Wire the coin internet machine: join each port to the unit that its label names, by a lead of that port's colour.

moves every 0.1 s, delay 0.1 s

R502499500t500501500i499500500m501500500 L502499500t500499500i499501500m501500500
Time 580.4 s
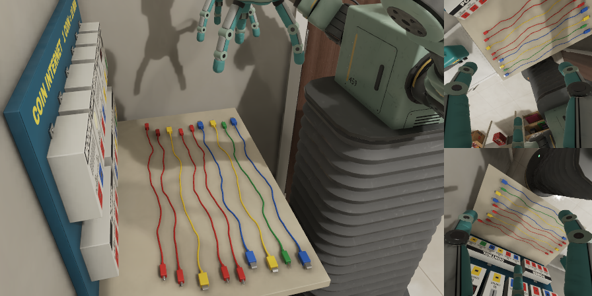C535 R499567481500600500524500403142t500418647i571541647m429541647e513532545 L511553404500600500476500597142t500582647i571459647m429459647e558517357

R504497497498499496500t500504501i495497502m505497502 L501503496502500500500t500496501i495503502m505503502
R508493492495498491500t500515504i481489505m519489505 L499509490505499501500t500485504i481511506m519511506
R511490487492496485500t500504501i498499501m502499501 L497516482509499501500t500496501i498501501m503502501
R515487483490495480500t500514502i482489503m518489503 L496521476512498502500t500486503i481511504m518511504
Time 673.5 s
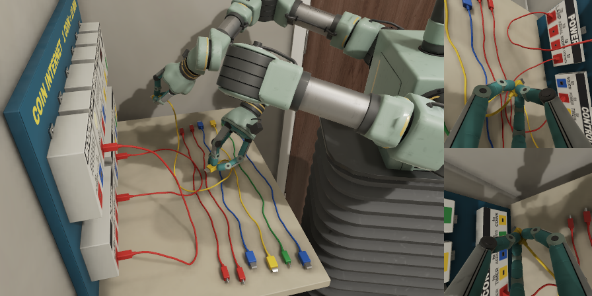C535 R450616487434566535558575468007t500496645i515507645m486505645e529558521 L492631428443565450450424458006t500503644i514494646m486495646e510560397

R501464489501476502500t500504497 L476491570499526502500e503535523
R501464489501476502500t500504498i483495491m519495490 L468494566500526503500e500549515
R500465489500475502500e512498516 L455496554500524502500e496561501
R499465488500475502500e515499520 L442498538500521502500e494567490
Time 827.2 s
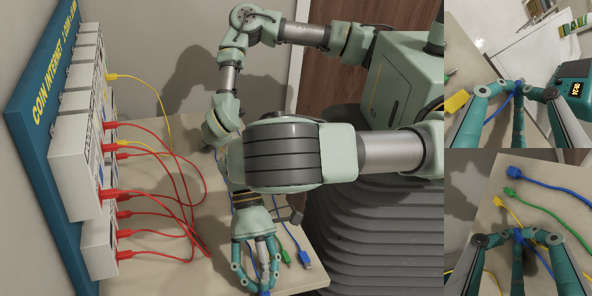C535 R490654485486570570514571431017t500484647i516505646m484507646e515569497 L517649352517571431517429431009t500507644i514494646m486494645e517562340

Rt500505500i501505501
R501502502t500505500m499503501
Rt500503498i496502500m503500500
Rt500506496i493500498m507498498
hold
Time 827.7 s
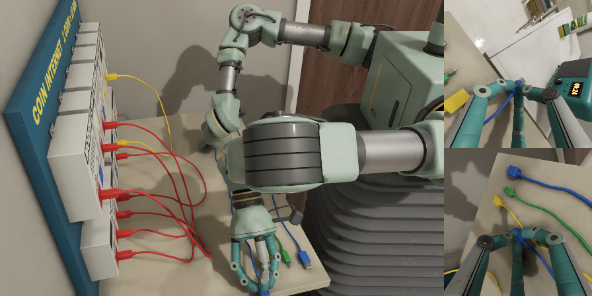C535 R489655485486570570514571431014t500489647i516505645m484507646e515569497 L517649353517571431517429431009t500506644i514494646m486494645e517562340

Rt500506497i492500498m508498497
Rt500507497i491499497m508497497
Rt500508497i490499497m509497496
Rt500508496i489498496m510496495
R502494499500499500500t500509496i488497496m511496495e500502502 L500493503500501500500
R502482494500496500500t500510495i487497495m512495494e501492500 L499482507500503500500
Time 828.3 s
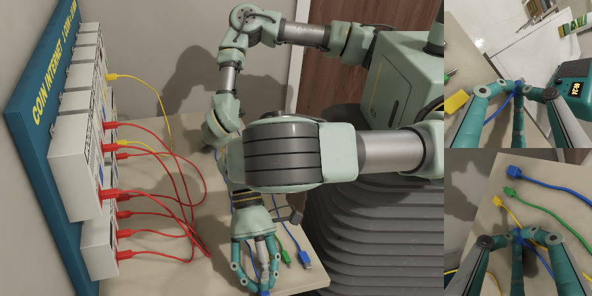C535 R489655486486570570514571431011t500491646i515504645m485506645e515570497 L517649353517571431517429431009t500506644i514494646m486494645e517562341

R503471491500490500500i486496494m513494494 L498470510500507500500
R502463489500483501500t500509495i485495492m515493492 L498460510499512500500
R502465487501478501500i484494492m516493492 L499457509499517500500
R501471484502475501500 L498459509498521500500
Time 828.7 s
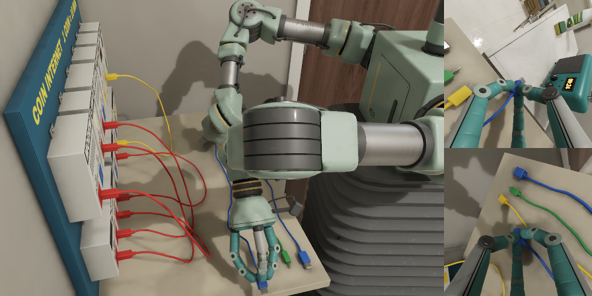C535 R489649484481570569519571433009t500495644i514505645m485507646e515565498 L515643355513571431513429431009t500506644i514494646m486494645e518557342

R501479480502474501500 L496463511498523500500
R502483476502473501500 L494466513498524500500
R502485473502472501500 L494467514498524500500e506480508
R503485472502472501500 L494466515498524500500e507480506
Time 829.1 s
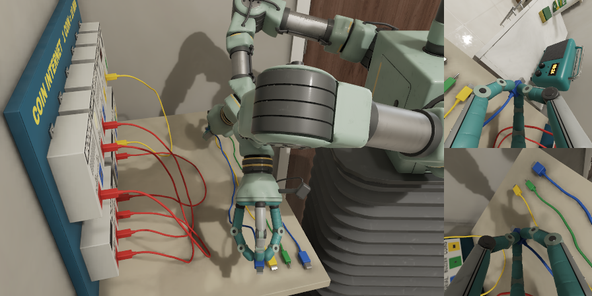C535 R489641478463569562535572441008t500495644i514505645m485507646e517560499 L514632358498570428498428430009t500506644i514494646m486494645e520547345

R503485470501473501500 L495466516498524501500e507482504
R504485469501473502500 L495465516498524501500e509480503
R503485469501473502500 L494465516498524501500
R503485469501472502500 L494465516498524501500
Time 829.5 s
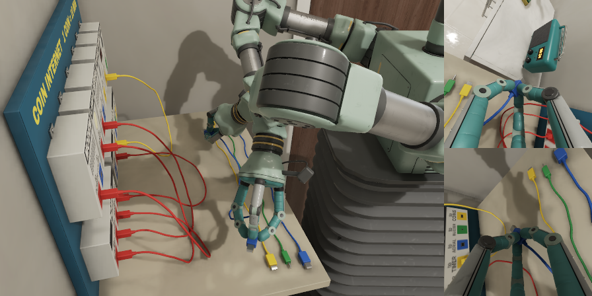C535 R489637469446568550550574454008t500495644i514505645m485507646e517559498 L511622362479568430481427435009t500506644i514494646m486494645e523540347

R503485468501472502500e500510508 L492464515498524501500
R504486468501473502500 L489464515498524501500
R504486468501473502500 L485464514498524501500
R503487467501473502500 L481465513499524501500
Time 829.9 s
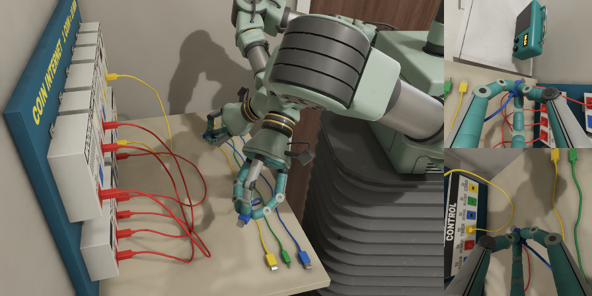C535 R489633459433566534559575471008t500495644i514505645m485507646e517560499 L508611367462567436466425443009t500506644i514494646m486494645e526534346

R503488467500473502500 L477465512499524501500
R502489467500472502500 L474466511499524502500e505512469
R499491467500472502500 L470466511499524502500e502520467
R494493466500472502500 L467467511499524502500e499528465
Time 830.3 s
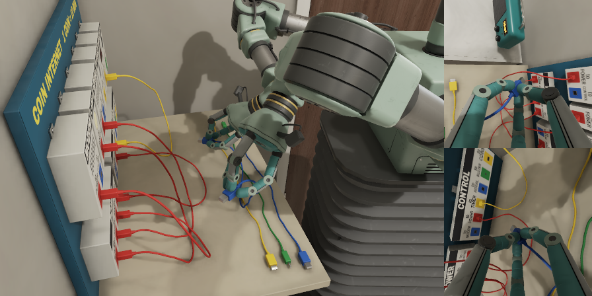C535 R490630449425565514564576489008t500495644i514505645m485507646e517564502 L501601371447566447454425453009t500506644i514494646m486494645e530533339

R482495465500473502500 L463468510499524502500e497537465
R466497465500473502500 L459470509499524502500
R449499467499477502500 L455475507499524502500
R437501472 L449481505499524502500
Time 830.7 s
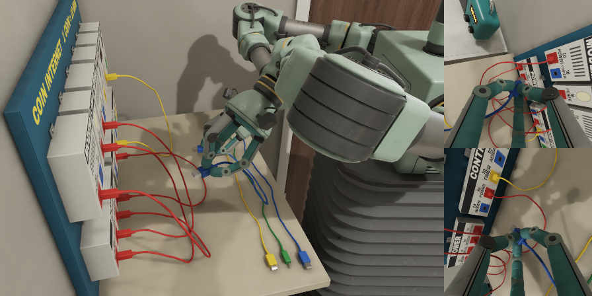C535 R486629438423564493563577507008t500495644i514505645m485507646e517571508 L490592375434565461445424467009t500506644i514494646m486494645e529542329

R431503477 L446491502499521502500
R431506481500496501500 L446501498499518502500e487580485
R435508484 L450508494499513502500e489575492
R442509486 L456512492
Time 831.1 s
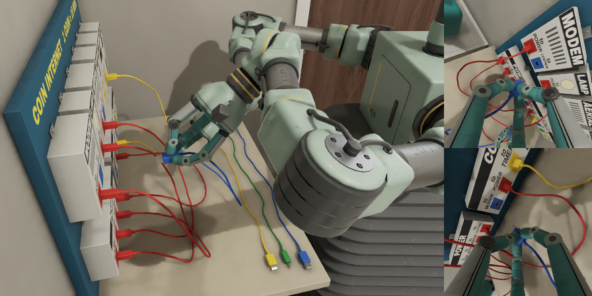C535 R466630429424563482561578514008t500495644i514505645m485507646e517577508 L474588377427564477439423480009t500506644i514494646m486494645e526561322

R451508489 L464512491
R460506491 L470510493
R472504494 L479507495
R484501497
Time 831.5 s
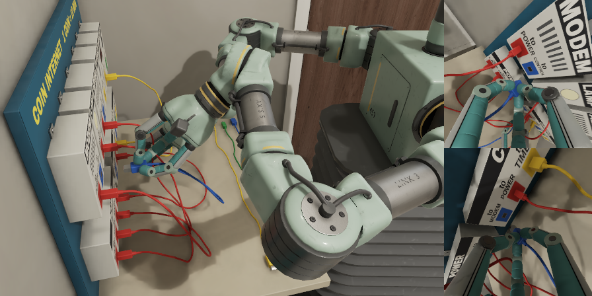C535 R450633425424563482561578515008t500495644i514505645m485507646e515579502 L461592374425563481439422485009t500506644i514494646m486494645e524576322

L495500499
hold
hold
hold
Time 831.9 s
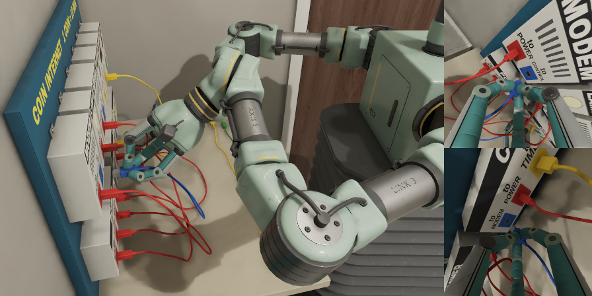C535 R446633424424562482561578515008t500495644i514505645m485507646e515580499 L458593373424563481439422485009t500506644i514494646m486494645e524579322

hold
hold
L502499502
hold
